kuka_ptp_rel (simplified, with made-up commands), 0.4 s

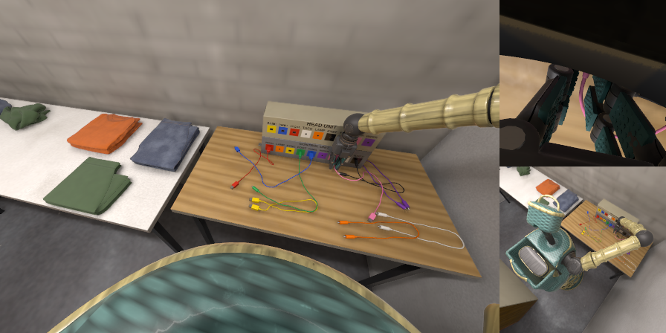R joints 116 29 36 96 -68 -49 45, 794 -196 57, 4 0 -100, 7 -100 0, 17. Torso joints 677. Base. Camera 124 23 702, 63 19 -76, 30 -96 0

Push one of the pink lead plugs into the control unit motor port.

PTP_REL {A1 0.40, A2 0.11, A3 -0.20, A4 0.66, A5 -0.10, A6 0.16, A7 0.43}
GRIP(32.1)
